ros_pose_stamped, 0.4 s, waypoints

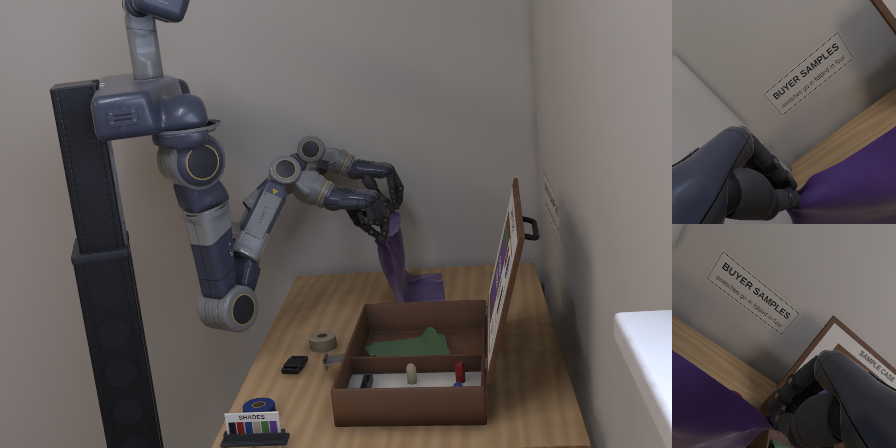R 451 -129 196, 37 -15 -92, 84 -35 40, 0, tips 16 43 123, 23 50 125, 4 47 125, -10 43 56, -22 42 51. L 554 112 195, 37 -16 -92, -84 36 -40, 0, tips 15 -37 126, 19 -50 125, 4 -49 126, -13 -47 122, -28 -49 109. Base. Camera 4 -1852 696, 20 95 -25, 97 -23 -10
right_pose: {position: {x: 0.4510, y: -0.1289, z: 0.1960}, orientation: {x: 0.815, y: 0.542, z: 0.115, w: 0.170}}
right_gripper: {position: 0.0000}
right_thumb: {thumb_x: 0.0163, thumb_y: 0.0434, thumb_z: 0.1229}
right_index: {index_x: 0.0234, index_y: 0.0500, index_z: 0.1251}
right_middle: {middle_x: 0.0041, middle_y: 0.0465, middle_z: 0.1246}
right_ring: {ring_x: -0.0101, ring_y: 0.0433, ring_z: 0.0558}
right_little: {little_x: -0.0218, little_y: 0.0418, little_z: 0.0509}
left_pose: {position: {x: 0.5540, y: 0.1123, z: 0.1950}, orientation: {x: -0.541, y: 0.815, z: -0.172, w: 0.113}}
left_gripper: {position: 0.0000}
left_thumb: {thumb_x: 0.0153, thumb_y: -0.0368, thumb_z: 0.1263}
left_index: {index_x: 0.0191, index_y: -0.0500, index_z: 0.1253}
left_middle: {middle_x: 0.0037, middle_y: -0.0487, middle_z: 0.1264}
left_ring: {ring_x: -0.0130, ring_y: -0.0468, ring_z: 0.1215}
left_little: {little_x: -0.0281, little_y: -0.0491, little_z: 0.1092}
base: {forward: 0.0000, left: 0.0000, turn_left: 0.000}

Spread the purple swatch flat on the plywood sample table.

right_pose: {position: {x: 0.3949, y: -0.1054, z: 0.1460}, orientation: {x: 0.826, y: 0.549, z: 0.069, w: 0.102}}
right_thumb: {thumb_x: 0.0176, thumb_y: 0.0585, thumb_z: 0.1164}
right_index: {index_x: 0.0212, index_y: 0.0420, index_z: 0.1217}
right_middle: {middle_x: 0.0048, middle_y: 0.0387, middle_z: 0.1201}
right_ring: {ring_x: -0.0102, ring_y: 0.0436, ring_z: 0.0556}
right_little: {little_x: -0.0212, little_y: 0.0410, little_z: 0.0515}
left_pose: {position: {x: 0.4979, y: 0.1358, z: 0.1450}, orientation: {x: -0.549, y: 0.827, z: -0.104, w: 0.066}}
left_thumb: {thumb_x: 0.0176, thumb_y: -0.0656, thumb_z: 0.1153}
left_index: {index_x: 0.0194, index_y: -0.0396, index_z: 0.1207}
left_middle: {middle_x: 0.0044, middle_y: -0.0413, middle_z: 0.1223}
left_ring: {ring_x: -0.0130, ring_y: -0.0475, ring_z: 0.1215}
left_little: {little_x: -0.0279, little_y: -0.0494, little_z: 0.1092}
base: {forward: -0.0001, left: 0.0000, turn_left: 0.000}
